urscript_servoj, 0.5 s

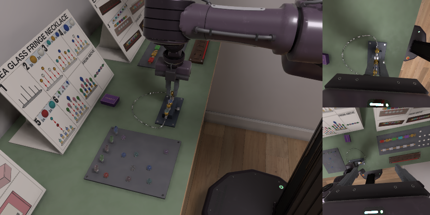R joints 135 22 -129 85 -75 43 144, 539 -166 360, 0 0 -100, 0 -100 0, 110. L joints 90 10 -114 90 -67 0 85, 440 9 66, 0 1 -100, -100 -10 0, 13. Torso joints 776. Camera 206 757 724, 25 -68 -68, -94 -35 1
servoj([2.3649, 0.3781, -2.2585, 1.4831, -1.3171, 0.7467, 2.5141]) # right
rq_move(0) # right
servoj([1.5784, 0.1830, -1.9832, 1.5786, -1.1637, -0.0038, 1.4917]) # left
rq_move(224) # left
set_torso([0.776])

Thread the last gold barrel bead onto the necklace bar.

servoj([2.3545, 0.3831, -2.2573, 1.4915, -1.3068, 0.7341, 2.5242]) # right
servoj([1.5444, 0.1730, -2.0146, 1.5464, -1.1218, -0.0211, 1.4650]) # left
rq_move(189) # left
set_torso([0.782])
